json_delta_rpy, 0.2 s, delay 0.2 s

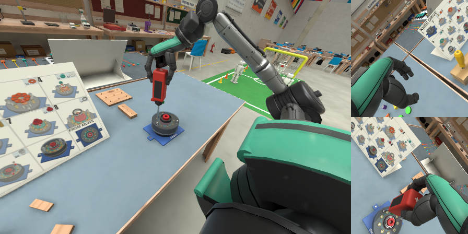R 436 -372 1068, -1 0 -100, 91 42 -1, 35, tips 13 20 124, 23 70 125, 6 71 126, -10 43 56, -22 42 51. L 373 433 1120, 17 -6 -98, -92 34 -18, 40, tips 15 -19 125, 23 -75 126, 6 -74 125, -10 -41 66, -21 -39 60. Base. Head -50 31. Camera 147 -70 1240, 43 -66 -61, -76 -64 16

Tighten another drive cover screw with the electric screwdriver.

{"right": {"position": {"x": -0.5, "y": -0.2, "z": -6.6}, "grip": 0.21, "thumb": {"thumb_x": 1.6, "thumb_y": 0.3, "thumb_z": -0.1}, "middle": {"middle_x": 0.8, "middle_y": -1.2, "middle_z": -0.6}}}
